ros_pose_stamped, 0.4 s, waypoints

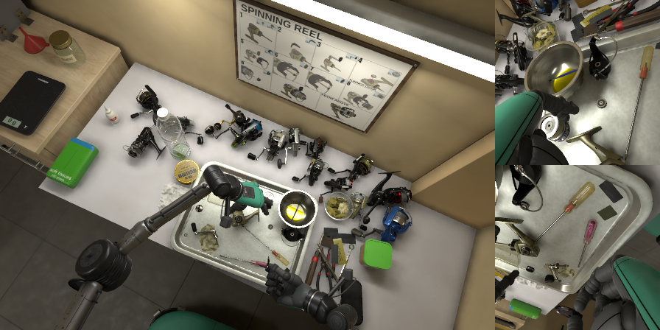R 474 -106 151, 26 96 12, -10 15 -98, 1, tips 19 34 106, 18 55 109, 7 45 63, -10 43 56, -22 42 51. L 612 -5 69, -15 8 -98, -42 90 14, 96, tips 15 11 123, 24 -105 125, 6 -105 126, -10 -40 66, -22 -39 60. Base. Camera 399 -78 1039, 34 12 -93, 35 -94 0
right_pose: {position: {x: 0.4735, y: -0.1055, z: 0.1512}, orientation: {x: -0.650, y: 0.133, z: -0.051, w: 0.747}}
right_gripper: {position: 0.0009}
right_thumb: {thumb_x: 0.0186, thumb_y: 0.0343, thumb_z: 0.1063}
right_index: {index_x: 0.0184, index_y: 0.0554, index_z: 0.1093}
right_middle: {middle_x: 0.0066, middle_y: 0.0450, middle_z: 0.0629}
right_ring: {ring_x: -0.0101, ring_y: 0.0429, ring_z: 0.0557}
right_little: {little_x: -0.0222, little_y: 0.0422, little_z: 0.0510}
left_pose: {position: {x: 0.6125, y: -0.0045, z: 0.0695}, orientation: {x: 0.218, y: -0.972, z: -0.056, w: 0.067}}
left_gripper: {position: 0.0960}
left_thumb: {thumb_x: 0.0153, thumb_y: 0.0110, thumb_z: 0.1231}
left_index: {index_x: 0.0239, index_y: -0.1049, index_z: 0.1246}
left_middle: {middle_x: 0.0059, middle_y: -0.1050, middle_z: 0.1256}
left_ring: {ring_x: -0.0099, ring_y: -0.0401, ring_z: 0.0660}
left_little: {little_x: -0.0217, little_y: -0.0389, little_z: 0.0596}
base: {forward: 0.0000, left: 0.0000, turn_left: 0.000}

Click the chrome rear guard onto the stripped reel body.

right_pose: {position: {x: 0.4735, y: -0.1053, z: 0.1511}, orientation: {x: -0.650, y: 0.133, z: -0.051, w: 0.747}}
right_gripper: {position: 0.0004}
right_thumb: {thumb_x: 0.0192, thumb_y: 0.0407, thumb_z: 0.1030}
right_index: {index_x: 0.0193, index_y: 0.0498, index_z: 0.1062}
right_middle: {middle_x: 0.0066, middle_y: 0.0451, middle_z: 0.0629}
right_ring: {ring_x: -0.0102, ring_y: 0.0431, ring_z: 0.0556}
right_little: {little_x: -0.0218, little_y: 0.0423, little_z: 0.0511}
left_pose: {position: {x: 0.6067, y: 0.0034, z: 0.0379}, orientation: {x: 0.218, y: -0.972, z: -0.052, w: 0.068}}
left_thumb: {thumb_x: 0.0154, thumb_y: 0.0126, thumb_z: 0.1232}
left_index: {index_x: 0.0238, index_y: -0.1063, index_z: 0.1248}
left_middle: {middle_x: 0.0059, middle_y: -0.1067, middle_z: 0.1256}
left_ring: {ring_x: -0.0100, ring_y: -0.0407, ring_z: 0.0651}
left_little: {little_x: -0.0213, little_y: -0.0391, little_z: 0.0588}
